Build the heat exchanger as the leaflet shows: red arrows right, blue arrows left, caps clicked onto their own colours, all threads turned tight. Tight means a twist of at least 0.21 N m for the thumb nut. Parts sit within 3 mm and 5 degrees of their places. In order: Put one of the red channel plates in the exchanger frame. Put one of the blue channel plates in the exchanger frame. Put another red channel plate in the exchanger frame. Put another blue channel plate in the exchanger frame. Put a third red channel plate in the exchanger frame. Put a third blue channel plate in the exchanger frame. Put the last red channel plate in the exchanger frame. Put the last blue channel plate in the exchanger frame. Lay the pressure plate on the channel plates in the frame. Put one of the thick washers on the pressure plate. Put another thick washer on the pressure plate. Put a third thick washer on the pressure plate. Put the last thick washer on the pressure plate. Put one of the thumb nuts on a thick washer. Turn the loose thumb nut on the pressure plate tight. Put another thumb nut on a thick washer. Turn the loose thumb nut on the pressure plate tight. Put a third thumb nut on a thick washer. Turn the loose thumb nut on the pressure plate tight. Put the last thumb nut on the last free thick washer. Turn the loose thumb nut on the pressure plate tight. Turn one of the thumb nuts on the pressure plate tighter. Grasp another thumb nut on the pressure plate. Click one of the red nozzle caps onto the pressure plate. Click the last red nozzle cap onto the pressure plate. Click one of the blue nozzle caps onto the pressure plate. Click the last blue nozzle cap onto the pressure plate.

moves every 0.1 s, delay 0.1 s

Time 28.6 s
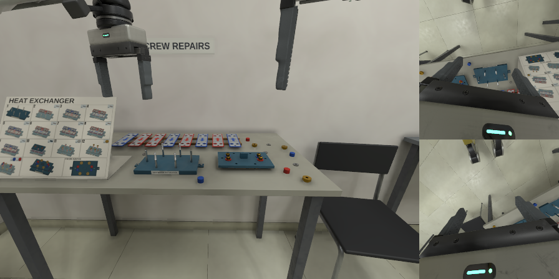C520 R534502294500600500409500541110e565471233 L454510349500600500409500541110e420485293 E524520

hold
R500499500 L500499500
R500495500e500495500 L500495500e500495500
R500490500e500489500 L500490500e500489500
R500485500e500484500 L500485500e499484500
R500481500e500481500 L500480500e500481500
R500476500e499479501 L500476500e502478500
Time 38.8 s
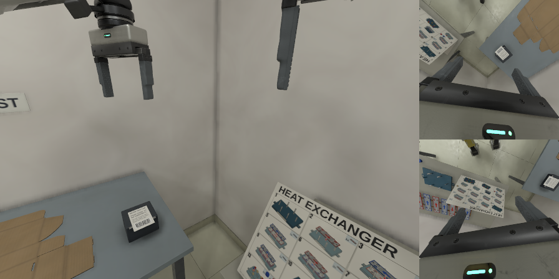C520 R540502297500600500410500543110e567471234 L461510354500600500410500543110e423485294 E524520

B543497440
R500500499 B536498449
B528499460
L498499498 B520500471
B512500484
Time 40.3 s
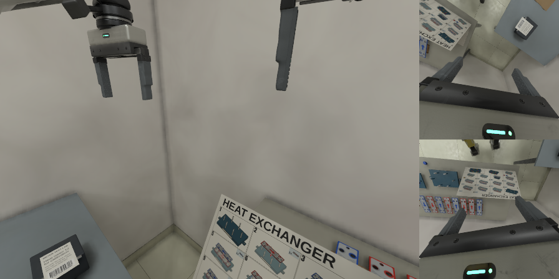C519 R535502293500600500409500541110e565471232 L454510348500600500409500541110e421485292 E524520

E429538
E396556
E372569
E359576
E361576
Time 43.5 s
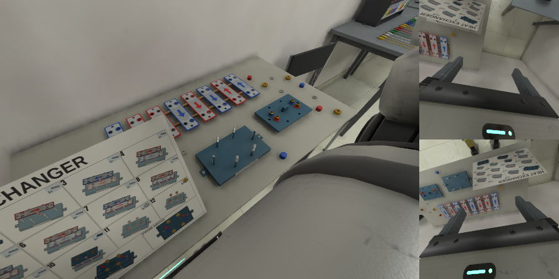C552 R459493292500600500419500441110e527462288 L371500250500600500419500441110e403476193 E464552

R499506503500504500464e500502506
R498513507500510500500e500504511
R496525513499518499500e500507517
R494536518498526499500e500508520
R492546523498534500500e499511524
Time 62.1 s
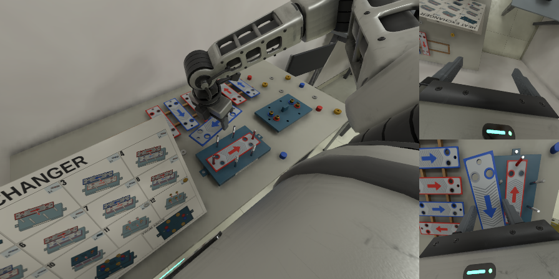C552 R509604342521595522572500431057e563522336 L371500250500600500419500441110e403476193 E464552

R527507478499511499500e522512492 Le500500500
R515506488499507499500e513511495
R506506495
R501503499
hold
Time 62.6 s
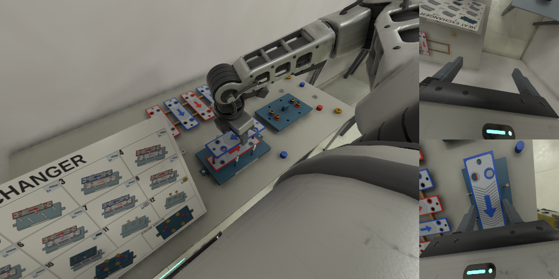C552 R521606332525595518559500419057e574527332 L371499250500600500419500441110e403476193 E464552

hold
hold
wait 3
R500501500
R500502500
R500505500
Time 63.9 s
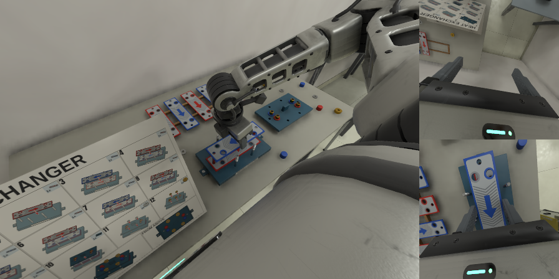C552 R521611332525595518559500419057e572529333 L371499250500600500419500441110e403476193 E464552

R500515500
R500516500
R500516500
R500516500
R500513500
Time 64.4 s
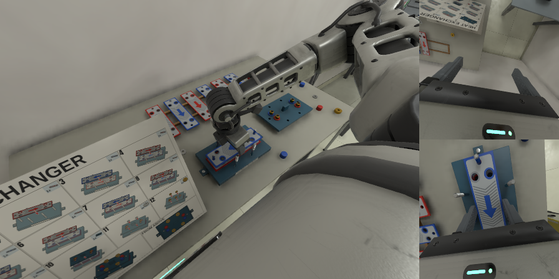C552 R521619332526595518559499419057e570534334 L371499250500600500419500441110e403476193 E464552

R500511500
R500507500e501508499
R500503500e503508498
R500501500
hold
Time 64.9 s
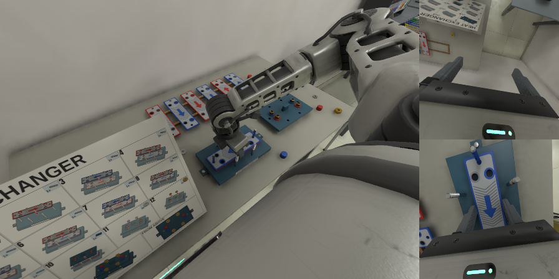C552 R521623332526595518559499419057e570538334 L371499250500600500419500441110e403476193 E464552

hold
hold
R500500500500500500511
hold
hold
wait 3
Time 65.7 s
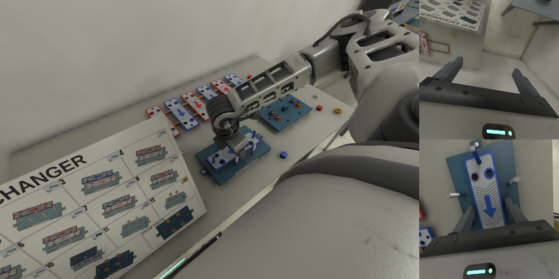C552 R521623332526595518559499419068e570538334 L371500250500600500419500441110e403476193 E464552

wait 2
R500496500
R500490500
R500481500
R500473500
R499466501
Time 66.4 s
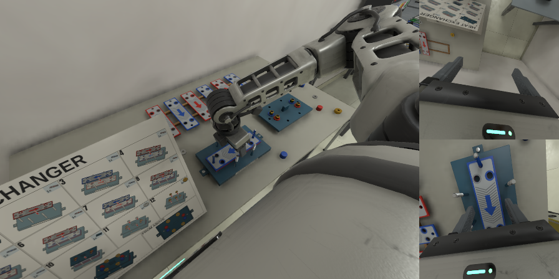C552 R521618332526595518559499419068e571536333 L371500250500600500419500441110e403476193 E464552

R497464502500498500500
R489469506499492500500
R479479512499486501506
R466492519499478502500e479493508
R456502524498471502500e470496510
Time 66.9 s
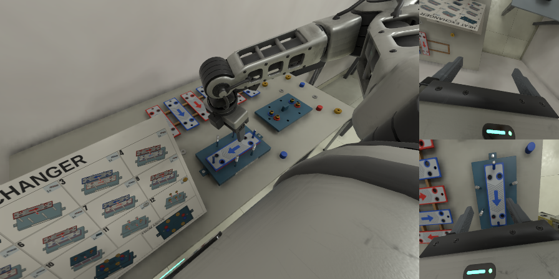C552 R514603336522595521570499429074e572531333 L371500250500600500419500441110e403476193 E464552

R449508527498467501500e466500512
R446511529497465502500e465502509
R445512529497464502500e464502507
R446512528497464501500e464503505
R446512528497463501500
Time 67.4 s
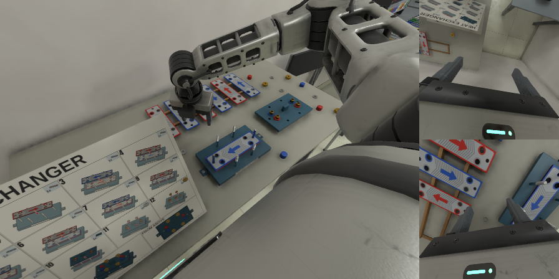C552 R487607350505597524599499484074e554530338 L371499250500600500419500441110e403476193 E464552

R446512528497464501500
R448512527497465500500
R451512525497467500500
R460513520498472500500
R471513515499479500500
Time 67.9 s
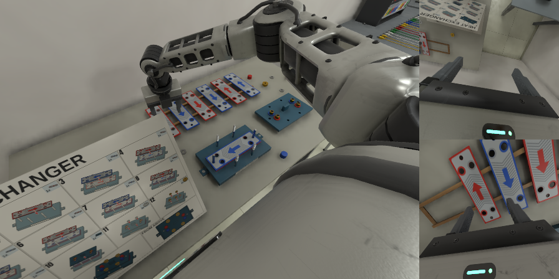C552 R459613364492598516589500545074e532535338 L371499250500600500419500441110e404476193 E464552

R483511509499488500500
R493507504
R498504501
R500502500501499500500
R500501500
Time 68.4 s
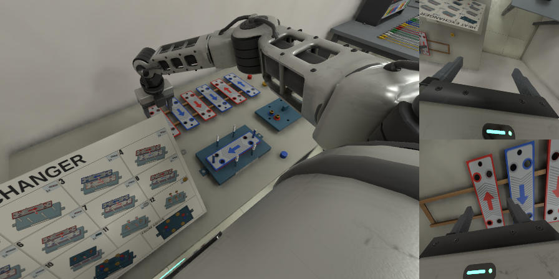C552 R453617367490599514581500558074e522540335 L371499250500600500419500441110e403476193 E464552

hold
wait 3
R500503500
R500506500
R500512500
R500515500
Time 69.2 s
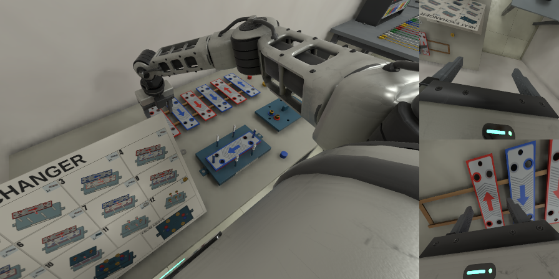C552 R453618367490599514581500559074e522541335 L371499250500600500419500441110e403476193 E464552

R500516500
R500514500
R500509500500500501500
R500505500
hold
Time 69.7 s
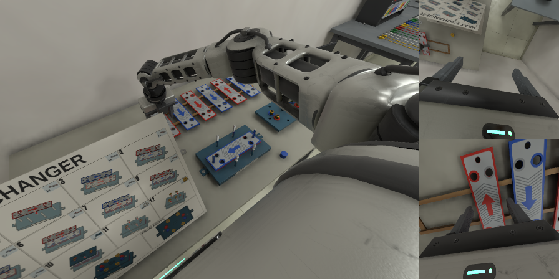C552 R453625367490598514581500559074e521545334 L371499250500600500419500441110e403476193 E464552

hold
R499500500500500500460
R500500500500500500460
R500500500500500500460
R500500500500500500490
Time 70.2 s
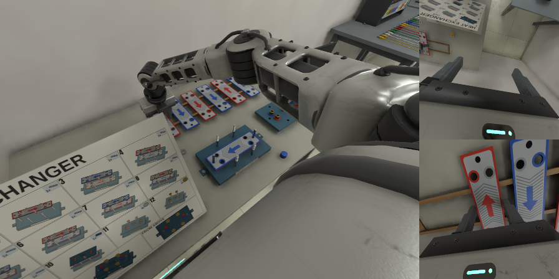C552 R453626367489598514581500559057e521546334 L371499250500600500419500441110e403476193 E464552

R500500500500500500490
R500500500500500500490
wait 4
R501495499500501500500
R503489498500503500500
R509477496500509500500
R517467492500515500500
R527460487500523500500
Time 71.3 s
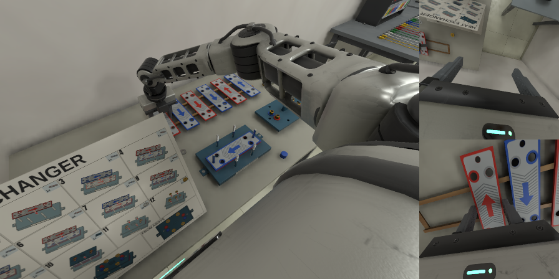C552 R455621366490598515584500554057e524542335 L371499250500600500419500441110e404476193 E464552

R536461482499530500500
R544469477499534500500e541475506
R550479474499536499500e541481502
R556489471499536499500e545489499
R559497470499536499500e547495496 Le499499499
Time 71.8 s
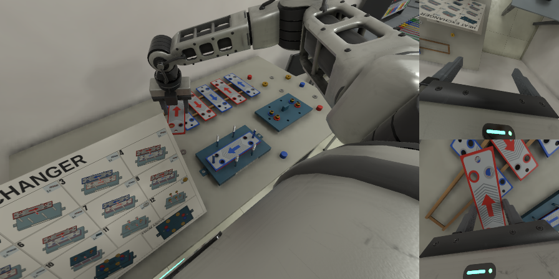C552 R474604356499598518600501503057e544530339 L371499250500600500419500441110e403476193 E464552

R560501468499536499500
R560501468499536499500
R558501469500535500500
R555503470500533500500
R545505475499527499500
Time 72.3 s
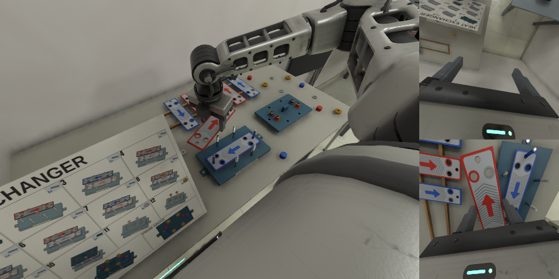C552 R506604340509598515581501441057e570530334 L371500250500600500419500441110e403476193 E464552

R533507482499520499500
R518507490499511499500
R508506496
R502504499500501500500
R501502500500501500500
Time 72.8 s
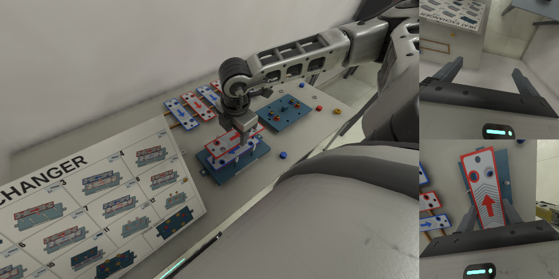C552 R520607332514599510559500419057e582532328 L371500250500600500419500441110e403476193 E464552

hold
R500500500
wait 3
R500501500
R500503500
R500505500
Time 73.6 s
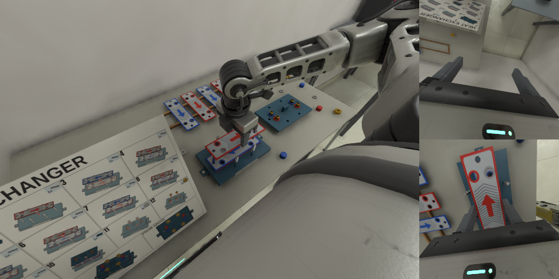C552 R521608332514599510558500419057e582532328 L371500250500600500419500441110e403476193 E464552

R500507500
R500510500
R500512500
R500514500
R500516500e495503503
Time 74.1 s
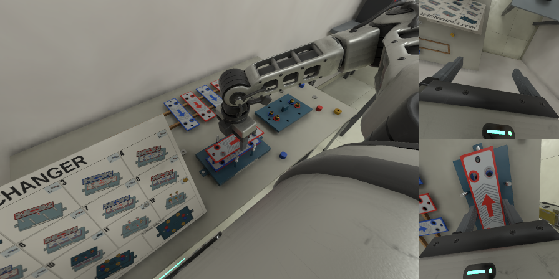C552 R521613332514598510558500419057e581534329 L371500250500600500419500441110e403476193 E464552

R500518500e494501504
R500517500e495503503
R500515500
R500513500
R500509500
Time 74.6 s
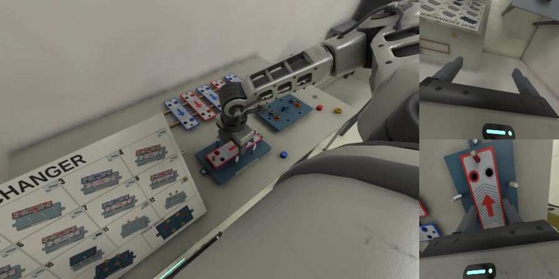C552 R521621332514598510559500419057e578535330 L371499250500600500419500441110e403476193 E464552

R500504500
hold
hold
R500500500500499500511
hold
hold
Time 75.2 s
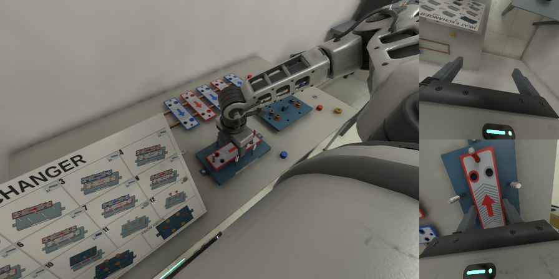C552 R521622332514598510559500419058e577536331 L371499250500600500419500441110e403476193 E464552

hold
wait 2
R500496500
R500489500
R500479500
R499470501
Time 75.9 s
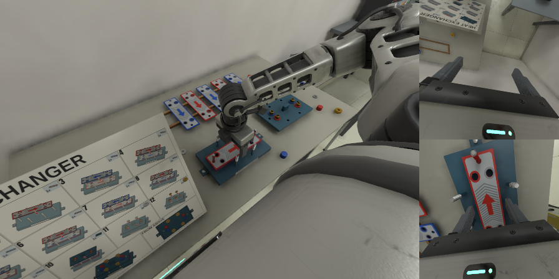C552 R521619332514599510559500419068e578535330 L371499250500600500419500441110e403476193 E464552

R497464503500498500500
R494464506500495500500
R484471515499487501500
R473482525498478502506e485490508
R462493535497470502500e473492514
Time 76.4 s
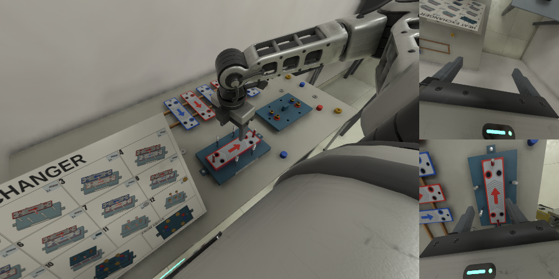C552 R516602337511599511570500428071e580530329 L371499250500600500419500441110e403476193 E464552

R455500542497464502500e465495516
R452503545496461502500
R451504546496460502500
R452506545496459501500
R453508543496460500500
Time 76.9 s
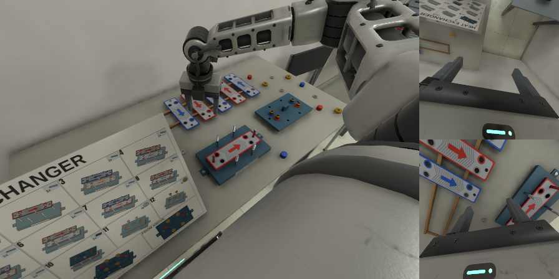C552 R492603359501600507599500488074e561529337 L371499250500600500419500441110e403476193 E464552

R459513538497463500500
R465519533497466500500
R472524527497471500500
R479528521498476499500
R487525513500483499500
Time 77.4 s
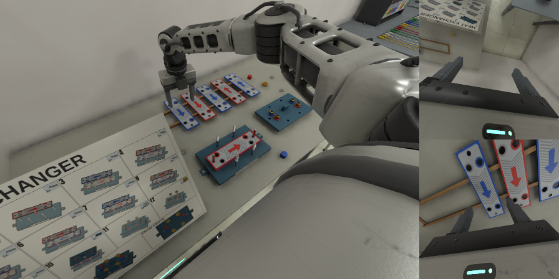C552 R472611377499600500588501548074e533537338 L371499250500600500419500441110e403476193 E464552

R494517506500491500500
R499509503500497500500
R500504501
R500502500
hold
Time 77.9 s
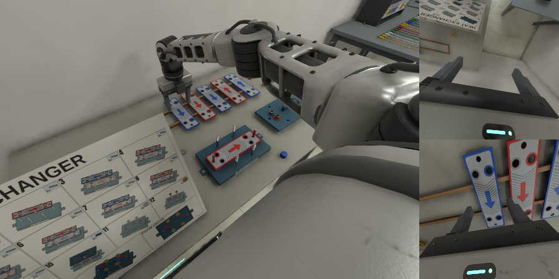C552 R470617379500600499581500558074e523543335 L371499250500600500419500441110e403476193 E464552

hold
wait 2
R500503500
R500507500
R500512500500499500500
R500515500
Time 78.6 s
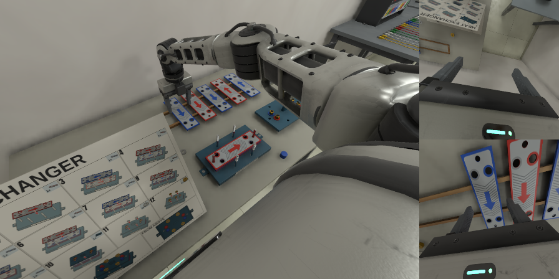C552 R470620380500600499581500558074e522543335 L371499250500600500419500441110e403476193 E464552

R500516500
R500513500
R500509500
R500505501
hold
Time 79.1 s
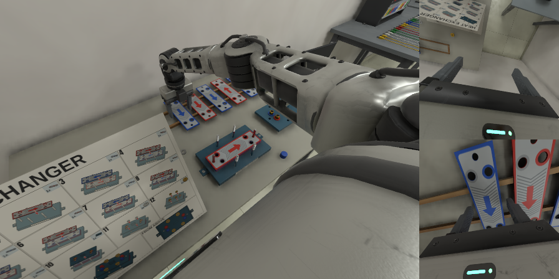C552 R470626380500600499581500559074e519548333 L371499250500600500419500441110e403476193 E464552

hold
hold
R500500500501500500460
R500500500501500500460
R500500500500500500460
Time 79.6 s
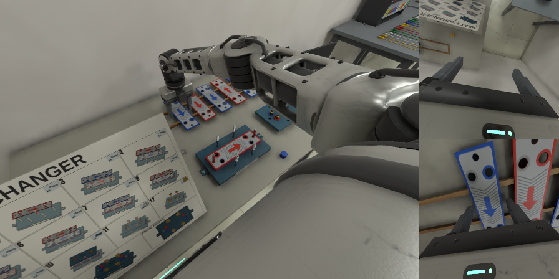C552 R470627380500600500581500559059e519548333 L371499250500600500419500441110e403476193 E464552

R500500500500500500490
R500500500500500500490
R500500500500500500490
hold
hold
hold
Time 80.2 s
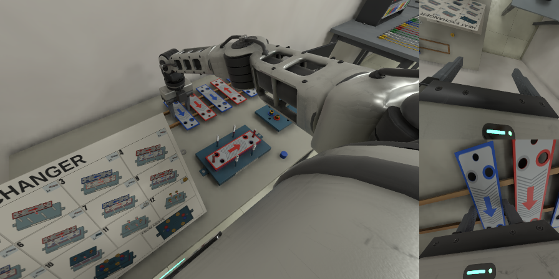C552 R470627380500600500581500559057e519548333 L371499250500600500419500441110e403476193 E464552

hold
R501495499500501500500
R502489498500503500500
R507478495500508500500
R512469489500515500500
R520462482500523500500
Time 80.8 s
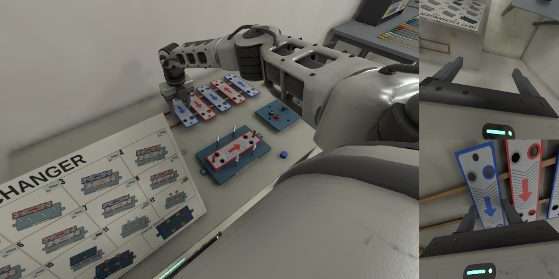C552 R472620378500600501586500552057e524544335 L371499250500600500419500441110e403476193 E464552

R527461475499530500500e549470509
R533467469499534500500e552473504
R538477464499536500500e553480499
R542488460499536500500
R544496458499536500500
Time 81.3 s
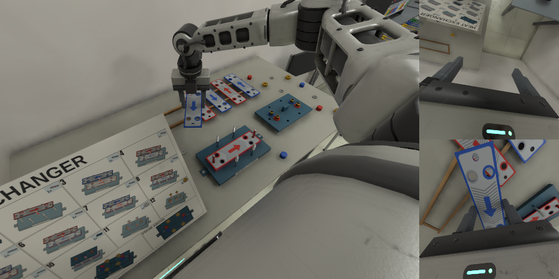C552 R488604363500600501600500496057e551531338 L371500250500600500419500441110e403476193 E464552

R545500457499536500500
R545501457499536500500
R544501458499535500500
R542503461499533499500
R534506469499527499500
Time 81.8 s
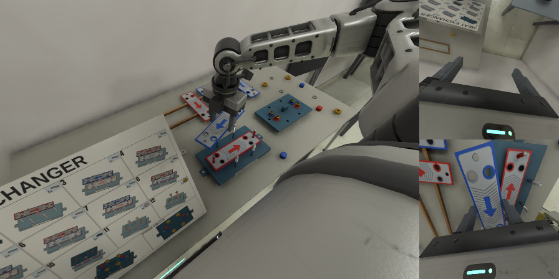C552 R512604340499600501577501436057e579531330 L371500250500600500419500441110e403476193 E464552

R524507478499519500500
R513507487499511500500
R506506495
R502504499
hold
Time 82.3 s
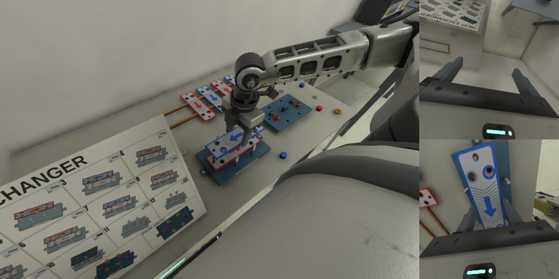C552 R521607332500600500559500419057e589532323 L371500250500600500419500441110e403476193 E464552

hold
hold
R500500500500501500500
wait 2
R500501500
R500502500
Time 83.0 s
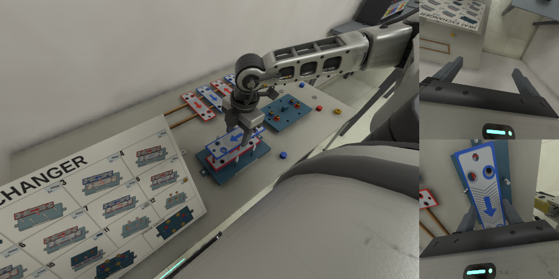C552 R521608332500600500559500419057e590532323 L371500250500600500419500441110e403476193 E464552

R500505500
R500507500
R500509500
R499511500
R499514500
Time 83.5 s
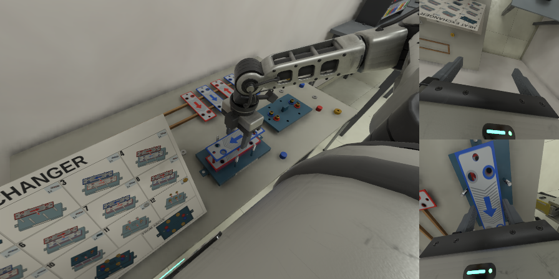C552 R521611332500600500559500419057e589533323 L371500250500600500419500441110e403476193 E464552

R500516500500500499500
R501516500
R500516500e494501505
R500515500
R500512500
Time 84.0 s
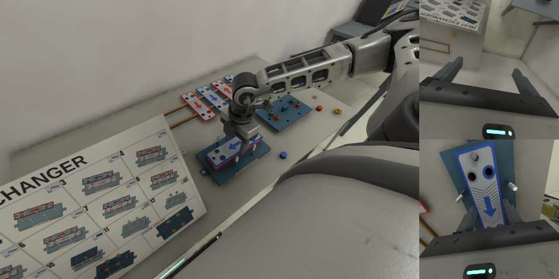C552 R521619332501600500559499419057e586535326 L371500250500600500419500441110e403476193 E464552

R500507499
R500504500
hold
hold
R500501500500500500511
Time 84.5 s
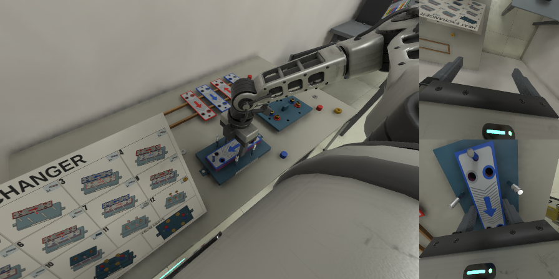C552 R521622332500600500559500419057e585535326 L371499250500600500419500441110e403476193 E464552

hold
hold
hold
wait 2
R500495500
R500489500
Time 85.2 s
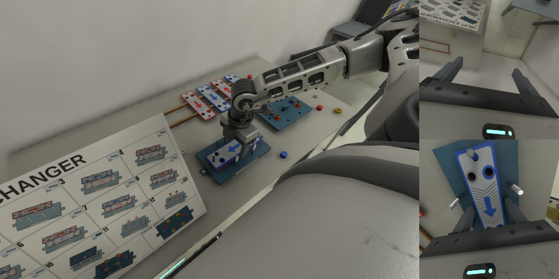C552 R521622332500600500559500419068e585535326 L371499250500600500419500441110e403476193 E464552

R500479500
R499471500
R498466503500498500500
R496465508500494499500
R490472519501486499500
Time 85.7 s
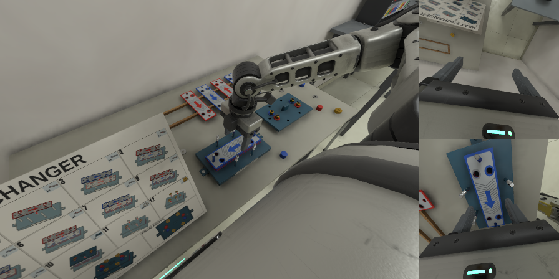C552 R520610332500600500560500420068e588532324 L371499250500600500419500441110e403476193 E464552

R483482531502478498506
R477493544503470498500e471492518
R472500553503464498500e462492521
R469504557504461498500
R468505557505460499500
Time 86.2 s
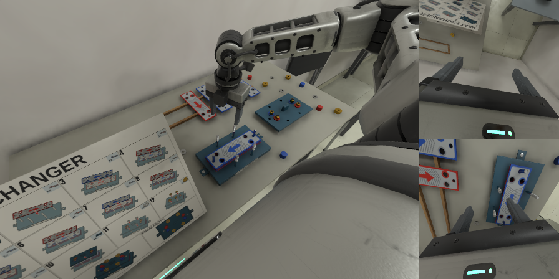C552 R511602351502600504588500453074e577528331 L371499250500600500419500441110e403476193 E464552

R469505557505459500500
R469507557505459500500
R470514553505461501500
R474521546505463502500
R480526535504469502500
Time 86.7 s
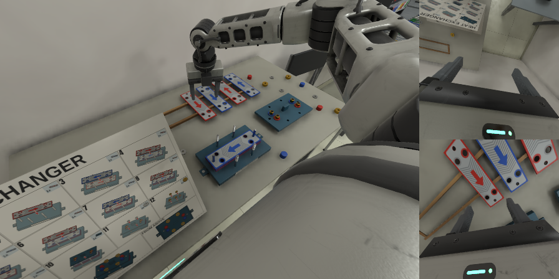C552 R494606380497599512597500525074e555531338 L371499250500600500419500441110e403476193 E464552

R487527524504477501500
R493521514503486501500
R497513506501494501500
R499506502
R500503501501499500500
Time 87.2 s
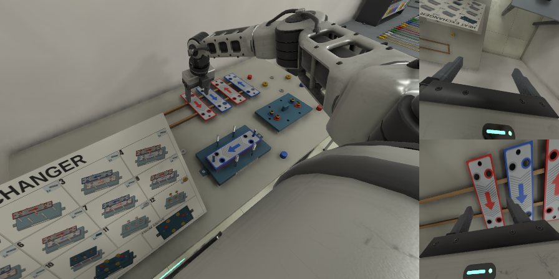C552 R487616392490599514581500558074e543540338 L371499250500600500419500441110e403476193 E464552

hold
hold
hold
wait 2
R500503500
R500506500
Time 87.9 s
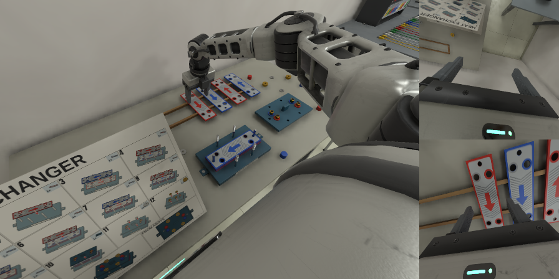C552 R487617392490598514581500559074e543540338 L371499250500600500419500441110e403476193 E464552

R499512499
R499516499
R499516500
R499513500
R499509499
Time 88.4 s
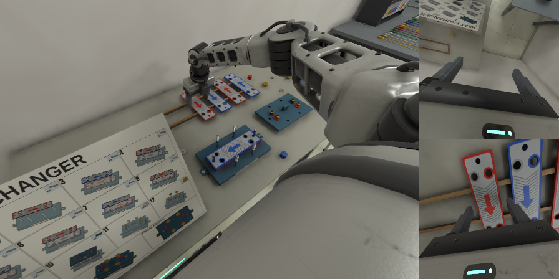C552 R487624392490598514581500559074e541543338 L371499250500600500419500441110e403476193 E464552

R500505500
hold
hold
R500500500500500500460
R500500500500500500460
